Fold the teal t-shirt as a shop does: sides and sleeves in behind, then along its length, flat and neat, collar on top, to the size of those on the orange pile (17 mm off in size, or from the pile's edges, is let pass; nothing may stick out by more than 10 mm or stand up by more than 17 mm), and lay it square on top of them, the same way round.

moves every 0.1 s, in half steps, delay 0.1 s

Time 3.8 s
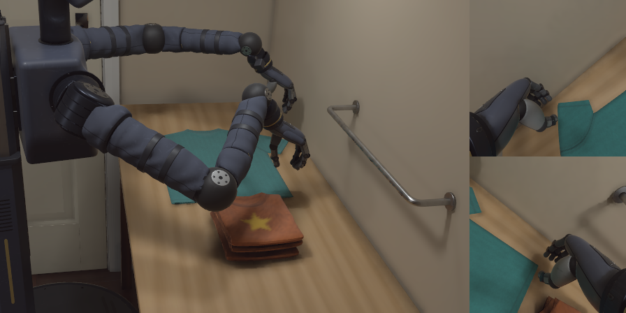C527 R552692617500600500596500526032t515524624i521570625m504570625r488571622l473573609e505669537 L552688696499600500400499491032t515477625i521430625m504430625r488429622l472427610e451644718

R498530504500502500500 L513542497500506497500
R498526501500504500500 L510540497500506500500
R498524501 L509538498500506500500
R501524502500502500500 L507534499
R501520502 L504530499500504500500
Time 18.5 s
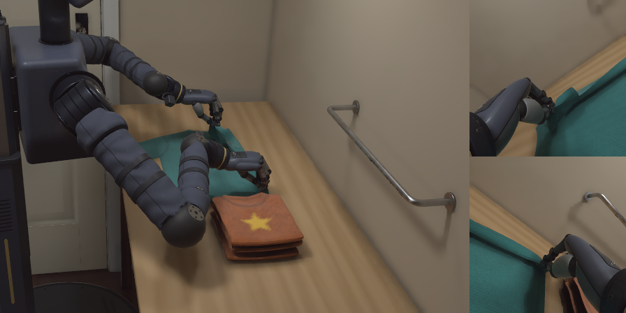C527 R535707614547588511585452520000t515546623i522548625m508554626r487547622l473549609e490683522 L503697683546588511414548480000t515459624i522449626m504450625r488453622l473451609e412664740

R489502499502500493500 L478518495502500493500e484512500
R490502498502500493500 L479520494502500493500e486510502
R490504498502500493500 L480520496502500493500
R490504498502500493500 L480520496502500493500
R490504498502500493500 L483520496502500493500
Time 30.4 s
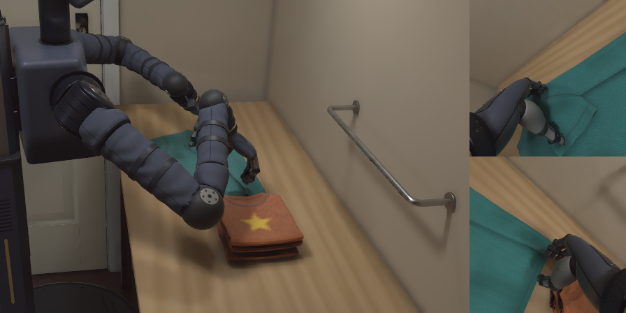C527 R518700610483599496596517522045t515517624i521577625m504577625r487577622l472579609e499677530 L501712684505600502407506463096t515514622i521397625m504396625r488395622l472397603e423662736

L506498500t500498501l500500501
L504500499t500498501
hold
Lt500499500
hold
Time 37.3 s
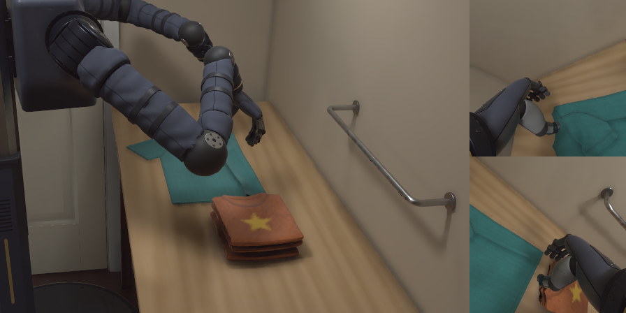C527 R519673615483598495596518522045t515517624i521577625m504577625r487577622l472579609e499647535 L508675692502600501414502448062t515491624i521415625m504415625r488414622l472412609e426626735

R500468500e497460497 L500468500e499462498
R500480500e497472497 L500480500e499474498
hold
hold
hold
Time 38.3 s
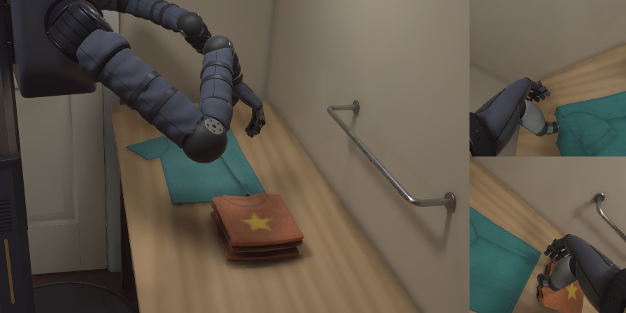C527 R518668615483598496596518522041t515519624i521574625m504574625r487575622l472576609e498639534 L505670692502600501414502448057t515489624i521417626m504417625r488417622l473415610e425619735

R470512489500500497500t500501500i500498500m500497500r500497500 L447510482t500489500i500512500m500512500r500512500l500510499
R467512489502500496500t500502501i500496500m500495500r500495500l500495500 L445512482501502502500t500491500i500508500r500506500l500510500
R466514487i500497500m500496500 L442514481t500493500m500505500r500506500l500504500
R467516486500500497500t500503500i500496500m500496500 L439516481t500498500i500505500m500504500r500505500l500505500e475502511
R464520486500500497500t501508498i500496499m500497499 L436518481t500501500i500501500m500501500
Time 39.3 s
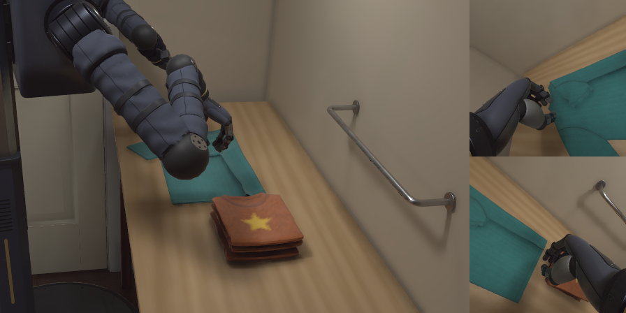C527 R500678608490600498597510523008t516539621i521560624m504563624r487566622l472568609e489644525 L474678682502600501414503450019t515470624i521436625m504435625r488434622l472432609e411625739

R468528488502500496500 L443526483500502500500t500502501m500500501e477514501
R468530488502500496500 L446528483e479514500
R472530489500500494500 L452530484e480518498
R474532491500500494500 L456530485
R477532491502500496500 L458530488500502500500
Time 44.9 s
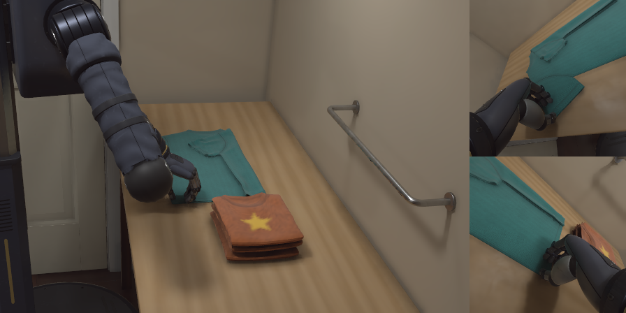C527 R483713602502600500597498523020t515529624i521564625m504564625r487563622l472566609e473653517 L444713673502600500412502452020t515472624i521437626m504436625r488437622l472434609e395641734

R506504500t500505500i500495500m500495500r500494500l500495500 L505506503t500496500i500505500m500505500r500506500l500505500
R507504499t500505500i500495500m500495500r500494500l500495500 Lt501496500i500505500m500505500r500506500l500505500
R508504501t500505500i500495500m500495500r500494499l500495500 L504506505t501496500i500506500m500505500r500506499l500505500
R507506502t500505500i500495500m500495500r500494499l501495500 L504506505t501495500i500505500m500505500r500506499l500505500
R506506500t500506500i500495500m500495500r500494500l501495500 L504506505t500495500i500506499m500505500r500506500l500505500
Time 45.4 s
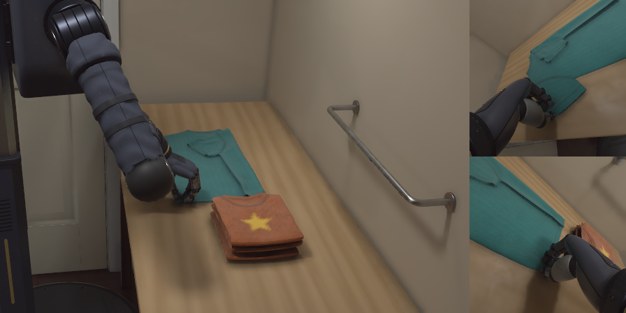C527 R484713602502600500597498523006t515536625i521557625m504556625r487554622l472558609e473653517 L445713673502600500412502452007t515467624i521446626m504444625r488446622l472442609e396641734

Rt500506500i500495500m500495500r500495500l500495500 L503506503t500495500i500506498m500505500l501505500
R503504500t500507500i500494500m500495500l500495500 Lt500494500m500505500r500504500l501506500
R503506500t500503499i500494499m500494500l500495500 L501506502t500498500m500505500
Rt501515495i499492497m500496498 Lt502485495i499506498m500503498
R502506499t504533485i498483492m501491495 Lt504468485i497515493m501508495
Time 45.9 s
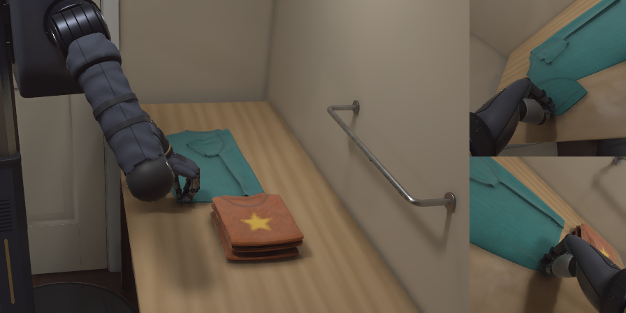C527 R485713602502600500597498523000t514539626i522552626m504551626r487547621l472550609e473653517 L446713673502600500412502452000t514464625i522451625m504451626r488453622l473450609e396641734

Rt507548473i497475487m501488492 Lt507455474i497523488m501511493
Rt508549471i498473486m502486492 Lt507456473i496524487m501512493
Lt506460475i496520489
Rm499486492
Li497521488m502514493
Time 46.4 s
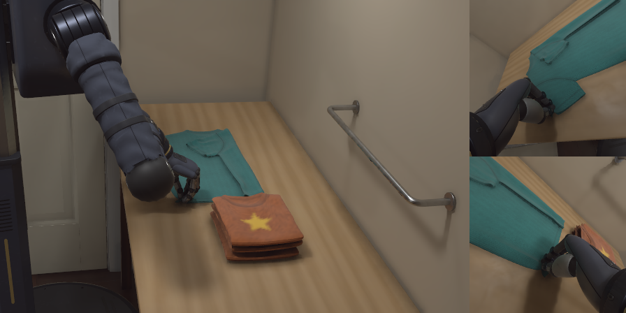C527 R485713602502600500597498523000t514543625i521553626m503550626r487547621l472548609e473653517 L446713673502600500412502452000t513456623i521454624m503449625r488453622l473451609e396641734

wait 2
Lt509463476
hold
L500502503
R503500500500500503500 L504492505498502504500m503515492
R504496502498500507500 L507482505498502507500t509463476i497521487m503516492
R506494500499500508500 L510474502497504508500
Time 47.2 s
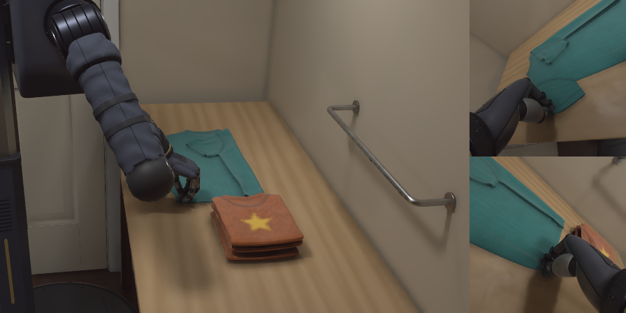C527 R485713602501600500597499523000t514544625i521553626m503550626r487547621l472548609e473653517 L446712674501600500412501453000t512453622i521455624m502448626r488453622l473451609e396640734

R506490500499500508500 L513470502497504508500
R506490500498500510500 L513466502497504508500m501518490
R506490500496500511500 L515466503495504510500i497521488
R508488501496500511500 L518466506496504511500
R510488502498500513500 L521466506496504511500t509467478
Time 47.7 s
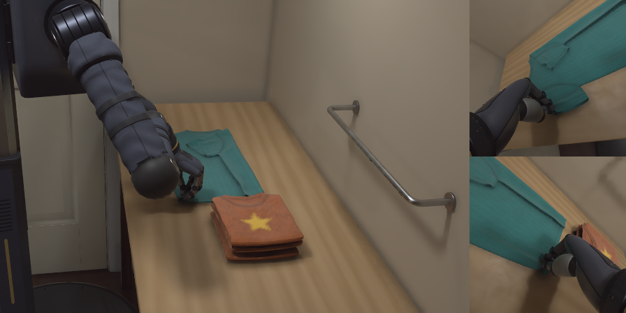C527 R486710602492600498597508523000t514545624i521552626m503551626r487547621l472548609e476651517 L449704674493600496411492456000t512450621i521456623m503446628r488453622l473451609e398635737

R510490502498500513500 L524466506495504512500m503519489e522470510
R510490502498500513500 L526468506495504512500e525470510
R510490502496500514500 L529470506495504512500
R511490501496500514500 L529472506495504512500
R513490502498500513500 L533472508495504512500
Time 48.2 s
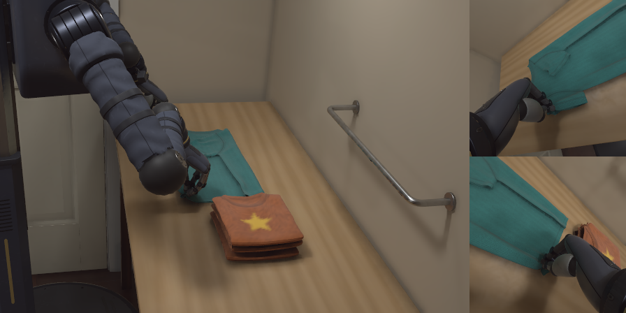C527 R488707603480598496595520522000t514545624i521552626m503551626r487547621l472548609e480649518 L455695676481598493411480460000t511450621i521457623m502447628r488453622l473451609e403628740

R513492502498500513500 L533474508495504512500
R514492504498500513500 L536478508495506512500
R514494504498500513500 L538480507495506512500
R514494504496500511500 L539482509495504512500
R513496502496500511500 L536486508495504510500
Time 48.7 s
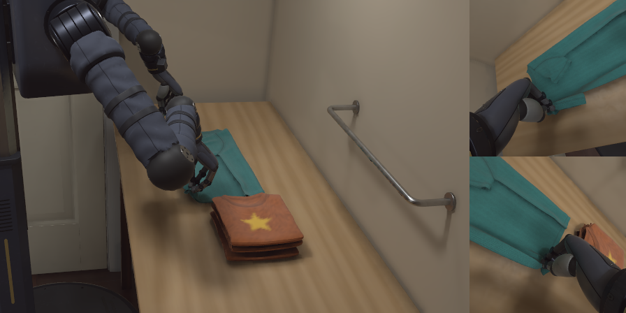C527 R491705604469595493592532522000t514546624i521552626m503551626r487547621l472548609e483647520 L464689678470595489412468465000t511450621i521457623m502447628r488453622l473451609e410623740

R513496502496500511500 L536488508495504510500
R513496502498500510500 L536490508495502510500e527484495
R513498502498500510500 L533492508497502508500
R511498504498500510500 L531494508498504507500
R511498504499500508500 L526496506498504507500
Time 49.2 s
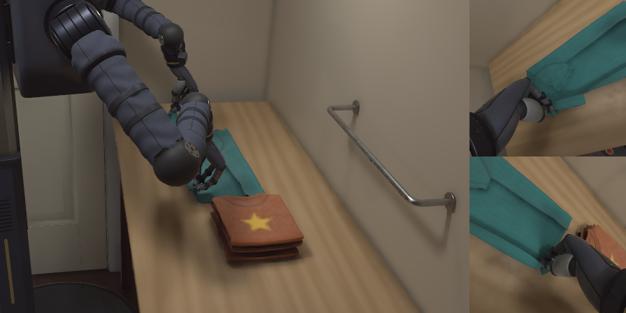C527 R495704604460591491589541521000t514546624i521552626m503551626r487547621l472548609e486646522 L474685680461591486415458469000t511450621i521457623m502447628r488453622l473451609e417619739

R508500501500502506500 L521496506497502505500
R503500500
L503500500
hold
R500500500
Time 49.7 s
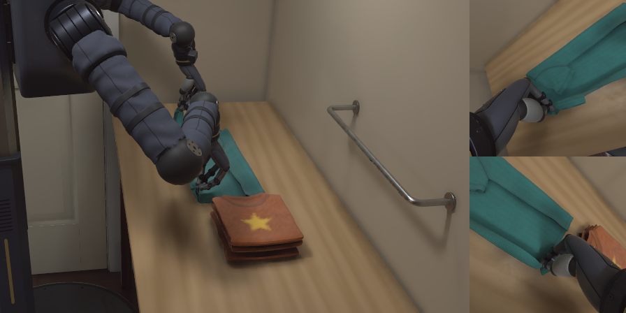C527 R496704605456589490587545520000t514546624i521552626m503551626r487547621l472548609e487646523 L478685681457589485416454471000t511450621i521457623m502447628r488453622l473451609e420619737

hold
hold
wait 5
R503500500500500503500 L510500502500500503500
R508500501498498507500 L520500504500500506500
R513500502497498508500 L526502506498502507500
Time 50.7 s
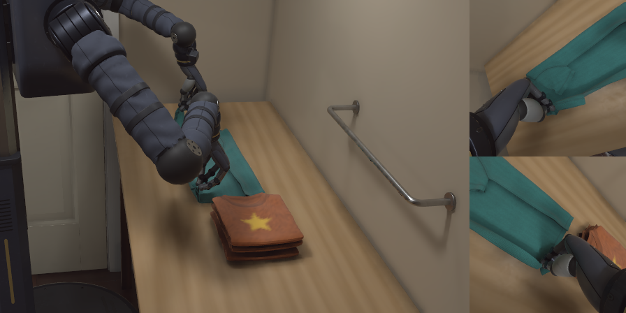C527 R496704605454588490586547520000t514546624i521552626m503551626r487547621l472548609e487646523 L479685681456588485416453472000t511450621i521457623m502447628r488453622l473451609e420619737

R513500502498500510500 L529504506498502507500
R513500502498500510500 L531504505498502507500
R513502502498500510500 L531504505497502508500
R514502504498500513500 L533508508498502510500
R515502503496500514500 L535510507498502510500
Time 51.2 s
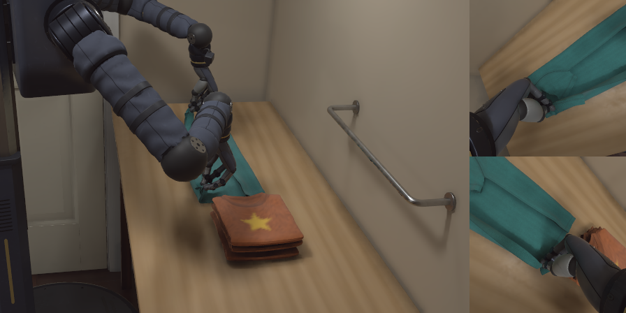C527 R499704605446584488581555519000t514546624i521552626m503551626r487547621l472548609e489646526 L487686683449584484420446474000t511450621i521457623m502447628r488453622l473451609e427620734

R515502503496500514500 L535512507498502510500
R515504503496500514500 L535514507496502511500
R515504503496500514500 L533516508496502511500
R514504504496500514500e513496518 L532518507498504510500
R514506504498500513500 L529520506498504510500
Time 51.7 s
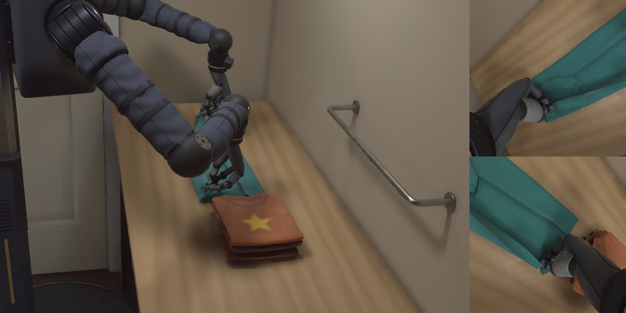C527 R503705606436575485573566517000t514546624i521552626m503551626r487547621l472548609e491646531 L496689685440578483425438478000t511450621i521457623m502447628r488453622l473451609e436621727

R515506503496500514500 L529522506496502511500
R515506503496500514500 L528524505496502511500
R514506504498500513500 L526526506498502510500
R513508502498500513500 L524528506498502510500
R510508502496500514500 L521528503498502510500
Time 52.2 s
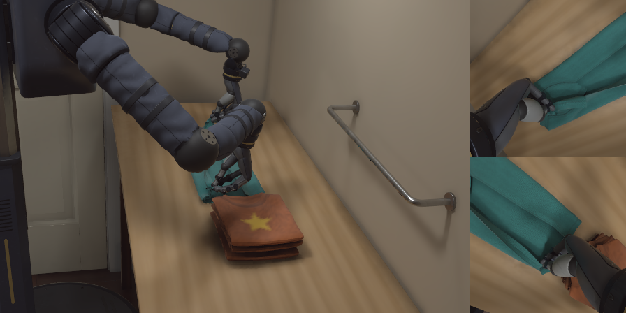C527 R507706607427566483564575515000t513546624i521551626m503551626r487547621l472548609e494646537 L503696687432571482432430481000t511450621i521457623m502447628r488453622l473451609e444624718

R510508502498500513500t508541473 L518528503498504510500
R511506504499500511500 L518528503497504508500
R510506502498498510500 L517526504498502507500
R508506501498498510500 L514524504500502506500
R506508500497500508500 L510522502500502506500
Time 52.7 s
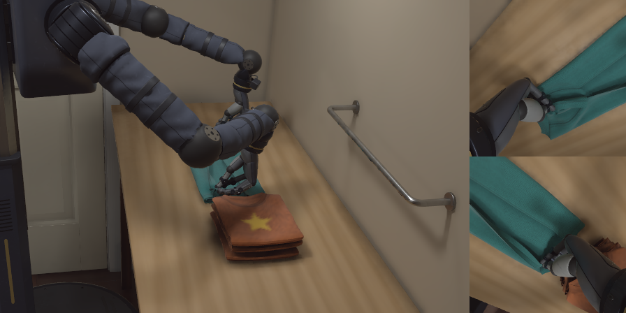C527 R509708607420557481555582514000t514547624i522551626m503552626r487547621l472548609e496647543 L508703688426564482438423485000t511450621i521457623m502447628r488453622l473451609e452628706

R506506500498500507500 L507518502500500506500
R504502502498500504500 L504510499500500503500
L502504499
hold
R497500500
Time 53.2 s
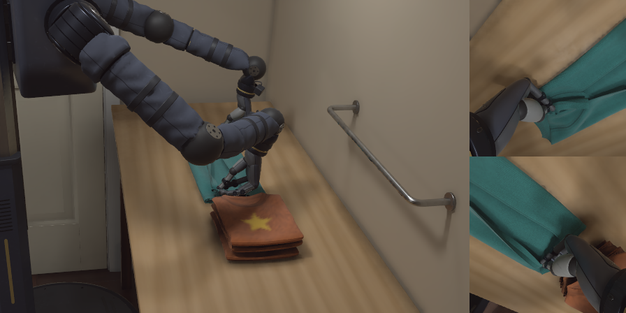C527 R510708608418553480552585512000t514547624i522551626m503552626r487547621l472548609e496647546 L509706688423562482440421486000t511450621i521457623m502447628r488453622l473451609e457629698

hold
hold
hold
hold
L492492499500500503500
R497498500500500503500 L483484496498500504500
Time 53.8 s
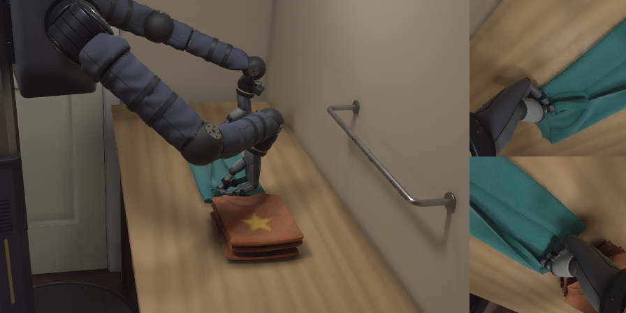C527 R510708608418553480552585512000t514547624i522551626m503552626r487547621l472548609e496647546 L509706688423562482440421486000t511450621i521457623m502447628r488453622l473451609e456629698

R494496500 L476478497498500504500
R494496500498500504500 L472476495498500507500e482488537
R493496498500500506500 L468474493498500507500
R494496500500500506500 L467474492498500507500
R494496500 L465476493498500507500
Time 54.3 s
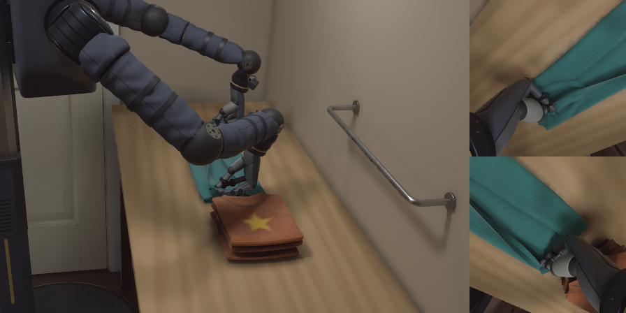C527 R509707607416550480548587512000t514547624i522551626m503552626r487547621l472548609e496647546 L502700686420558482444418487000t511450621i521457623m502447628r488453622l473451609e452627707

R494496500498500504500 L465480493498500507500
R494496500 L468484493498500507500
R497498500500500503500 L476488494
R500500500500500503500 L493498498498500504500
R500502500500500503500 L510510502
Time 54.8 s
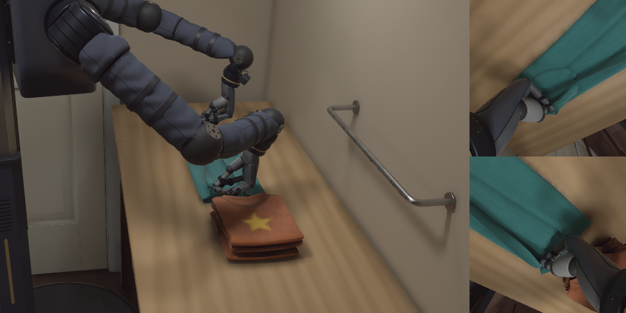C527 R507707607414547480546588511000t514547624i522551626m503552626r487547621l472548609e496647546 L494695685418554481448416488000t511450621i521457623m502447628r488453622l473451609e447626714

R501504502500500503500 L521518503
R504506502500500506500 L525522505500500503500
R504506502500500506500 L522526505
R503506500498500504500 L521528503500500503500
R503506500498500504500 L518528503
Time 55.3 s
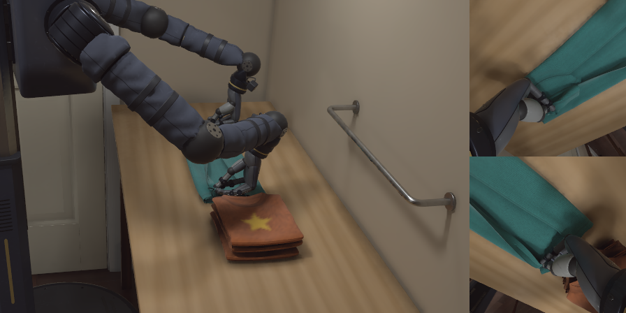C527 R508708608412544479542590510000t514547624i522551626m503552626r487547621l472548609e496647549 L499701686416551480450414488000t511450621i521457623m502447628r488453622l473451609e452628706

R501506502 L515528503
R501504502500500503500 L511526504500500500500
R501504502500500503500 L508520501
L504512499
hold
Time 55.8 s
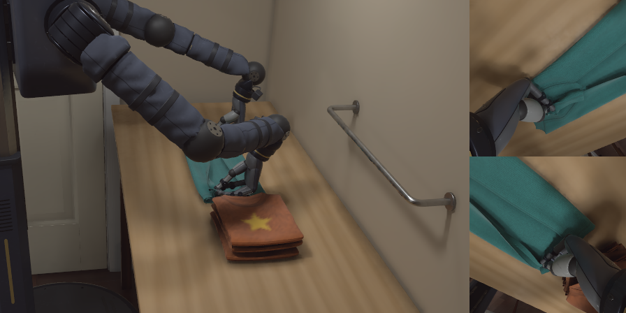C527 R509709608411541479540591510000t514547624i522551626m503552626r487547621l472548609e497648551 L502707686416550480451413489000t511450621i521457623m502447628r488453622l473451609e458631693

hold
hold
L504498502500500497500
R503500500498500501500 L508498503502500496500
L511498504502500493500
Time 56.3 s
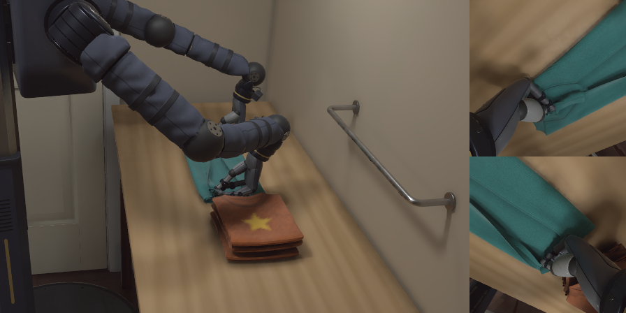C527 R509709608411541479540591510000t514547624i522551626m503552626r487547621l472548609e497648551 L503707686416551480450414489000t511450621i521457623m502447628r488453622l473451609e458631693

R501500502 L514498504502500490500
R501500502 L514496504502500490500
R504500502 L514496504501500492500
R503500500500502500500 L513498502501500492500
R501500502 L510498502502500493500
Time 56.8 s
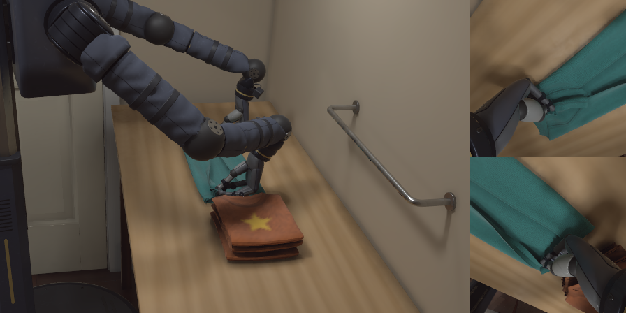C527 R509709608411540479539591509000t513547624i522551626m503552626r487547621l472548609e497647553 L507707687421558481444418487000t511450621i521457623m502447628r488453622l473451609e457630695

hold
L501500502
hold
hold
hold
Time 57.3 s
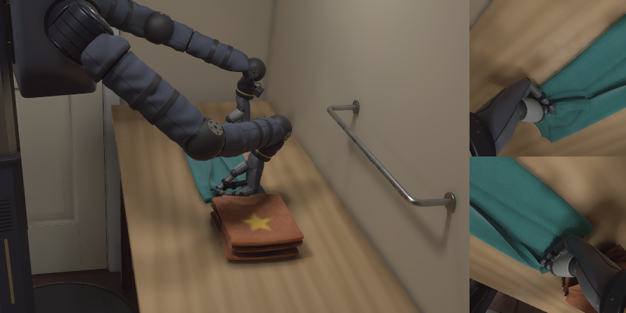C527 R510709608411540480539591509000t513547624i522551626m503552626r487547621l472548609e497647553 L508707688422560482442420487000t511450621i521457623m502447628r488453622l473451609e457629696

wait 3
R500498500t508539475i497476487m502486492r500501500l500501500 L500498500502500499500t509469480i497518489m503518490r500499500l499499500
R502496499500498497500t505522488i498490496m502495496r500507501l500505500 L500496500502500496500t506485492i499505497m502508494r499493501l499495500
R502494499500498494500t502495499i500505499m501508499r500514501l499513501 L501494502500500494500t504509502i501488502m501493499r499485501l499486501
R500492500500500494500t501480501i500512500m499512499r500516500l499515500 L500492500500500494500t503522504i501480503m501487500r499483500l500484500
R500492500502500496500t502477502i500514500m499511498r500512500l500514500 L500492500500500494500t504526504i501484502m501488498r501487500l500489500
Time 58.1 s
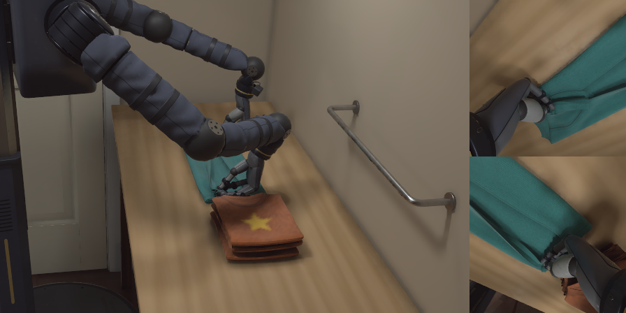C527 R510708608412543479542590509000t513547622i521553626m504557626r487556622l472556610e497647552 L508706688424562482439422486000t512450620i521453623m503443627r487444622l472443610e456629699

R503494500503500495500t502481502i499512500m499509500r500507499 L502494499500500494500t505524504i501483502r501493499l501494499
R503494500500500494500t500494500i499505499m500506499r500503500 L503496500502500496500t501508501i499493500m501498498l501496500
R502496499500500497500i500500499m500504500 L503496500502500496500t500500501m500501499
R500498500502500499500t500502500i500499500l500501500 Lt499498500l500498500e499492508
L498498501t500498500m500501500
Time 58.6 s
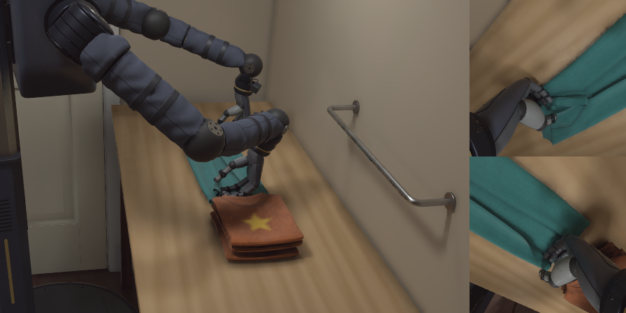C527 R510707608414546480545589511025t515527624i521566625m504568624r487566622l472567610e497647550 L509705688427566483436425485024t515473625i521435625m504434625r488434621l473432609e454629703

Rm500500501
hold
Rm500499501
Rm500498500
R500498500500500497500t500495500i500505500m500503500r500505500l500505500 Lt500504500i500496500m500496500r500496500l500496500
R500494500501500492500 L499498498502500493500t500505500i500495500m500495500r500495500l500495500
R499492498503500485500m500503500 L496494498502500487500
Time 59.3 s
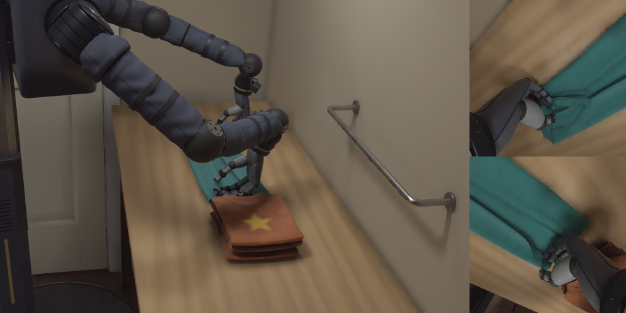C527 R510707608415548480547588511027t515526624i521567625m504568625r487568622l472570610e497647549 L509705688427566483436425485026t515473625i521433625m504433625r488432621l472430609e454628704

R496488498506500479500 L494490500504500483500
R493486498508500475500 L493488498506498479500
R495486497506500471500 L492488497506498476500
R497488497505500469500e495488460 L492490497505500475500
R495488497507500468500 L495492497505500475500
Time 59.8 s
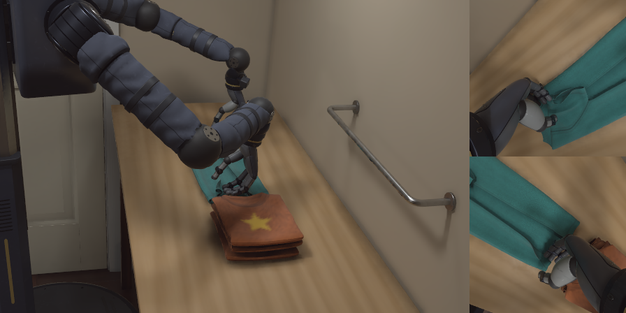C527 R510704608428567483565574515032t515523624i521570625m504570625r487571622l472573610e495646540 L508703687441579487423439481032t515477625i521430625m504429625r488429621l472427609e446626716

R495488497508500467500 L492492497505500472500
R492490497510500465500 L490492495506500471500
R493490498508500464500 L490494495506500471500
R492492497508500464500 L490496495505500469500
R493494495510500462500 L490496495507500468500e467498526
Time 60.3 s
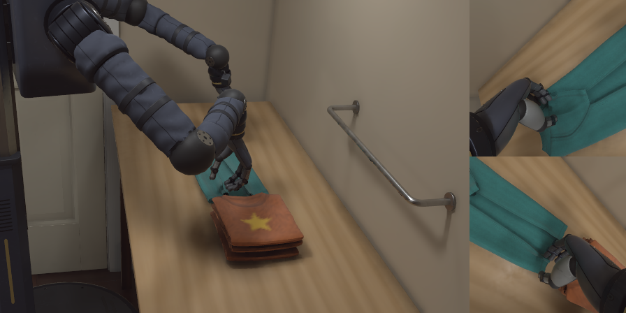C527 R510702607454588489586548520032t515523624i521570625m504570625r487571622l472573610e492644530 L507701686464593492410463479032t515477625i521430625m504429625r488429621l472427609e436625725

R492498497510500462500 L490498495508500469500
R493498498508500464500 L492500497506500471500
R493500495508500464500 L489504496506500471500
R492502497507500465500 L490504498506500471500
R493504498508500467500 L492504497505500472500
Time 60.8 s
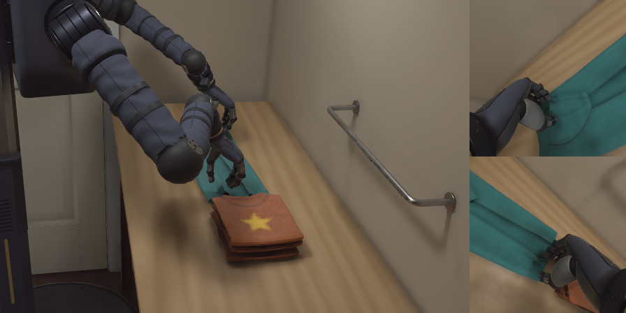C527 R509702607486599497596514523032t515523624i521570625m504570625r487571622l472573610e487645522 L505701686492600498403492477032t515477625i521430625m504429625r488429621l472427609e427627731

R495506497507500468500 L493504495505500475500
R495506497506500471500e482508489 L493506495506500476500
R496506498506500474500 L493506495505500478500
R496506498506500476500 L493506498504500480500
R494504500504500480500 L494504500504500483500
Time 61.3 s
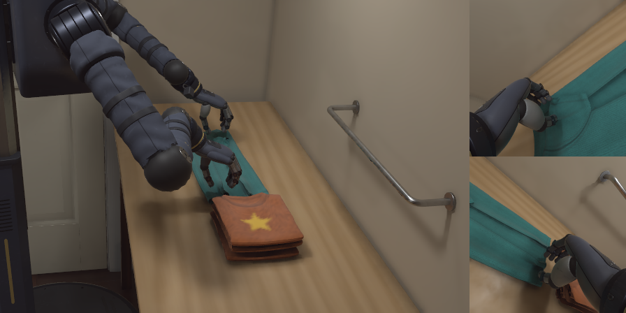C527 R509703606511599502597488523032t515523624i521570625m504570625r487571622l472573610e481648519 L504702685513599503403513477032t515477625i521430625m504429625r488429621l472427609e419633732

R497502500504500489500
L500502500
hold
hold
R499500498
